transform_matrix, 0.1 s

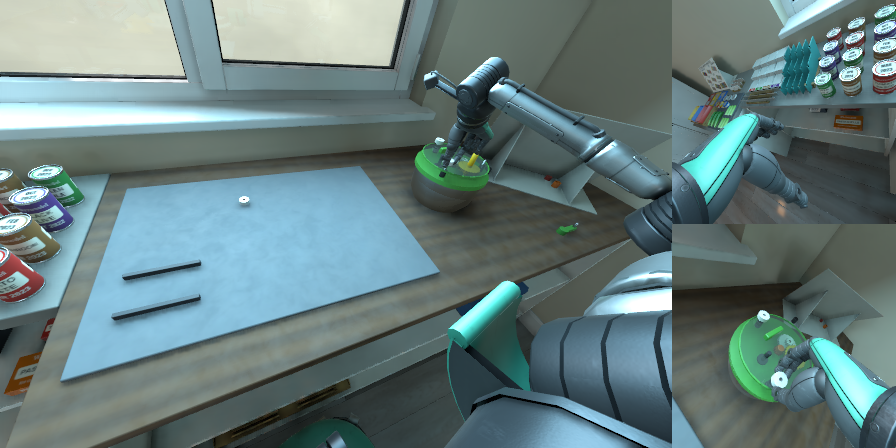R 440 -636 165, 3 -2 -100, 17 -99 2, 17, tips 15 29 125, 24 61 126, 7 60 125, -10 43 55, -22 42 51. L 388 429 212, 0 0 -100, -86 -51 0, 96, tips 15 12 123, 21 -106 124, 4 -106 125, -13 -107 122, -28 -104 102. Base. Head -35 35. Camera 160 -50 449, 54 -47 -70, -56 -82 12
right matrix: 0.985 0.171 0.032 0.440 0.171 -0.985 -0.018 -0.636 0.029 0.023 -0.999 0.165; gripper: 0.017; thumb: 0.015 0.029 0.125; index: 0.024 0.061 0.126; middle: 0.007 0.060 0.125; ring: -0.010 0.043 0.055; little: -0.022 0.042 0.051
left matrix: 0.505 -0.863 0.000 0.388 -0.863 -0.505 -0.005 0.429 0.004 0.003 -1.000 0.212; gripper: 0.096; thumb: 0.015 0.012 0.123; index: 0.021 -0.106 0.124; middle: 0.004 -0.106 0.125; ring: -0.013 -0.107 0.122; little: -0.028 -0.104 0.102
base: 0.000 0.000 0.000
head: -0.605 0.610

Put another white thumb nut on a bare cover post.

right matrix: 0.985 0.171 0.029 0.438 0.171 -0.985 -0.016 -0.636 0.026 0.020 -0.999 0.162; gripper: 0.002; thumb: 0.018 0.048 0.119; index: 0.022 0.048 0.122; middle: 0.006 0.055 0.123; ring: -0.011 0.044 0.055; little: -0.021 0.042 0.050
left matrix: 0.505 -0.863 0.000 0.389 -0.863 -0.505 -0.004 0.428 0.003 0.002 -1.000 0.212
